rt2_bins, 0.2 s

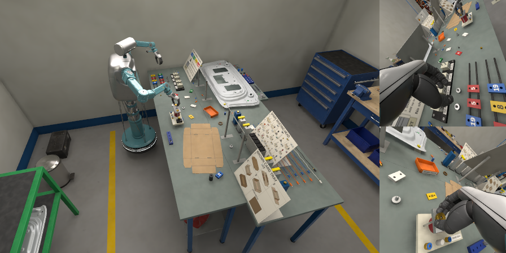R 464 -401 143, 0 1 -100, 78 -62 0, 15, tips 14 32 124, 23 59 124, 7 65 125. L 410 336 243, 0 -1 -100, -62 78 -1, 28, tips 15 -25 125, 24 -68 126, 6 -68 125. Base. Camera 167 -2107 1466, 18 70 -69, 97 -25 0

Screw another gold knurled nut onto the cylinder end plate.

0 128 129 128 127 129 124 255 129 129 127 128 127 128 127 127 127 128 128 128 128 128 128 182 128 128 128 128 128 128 128 128 128 128 128 128
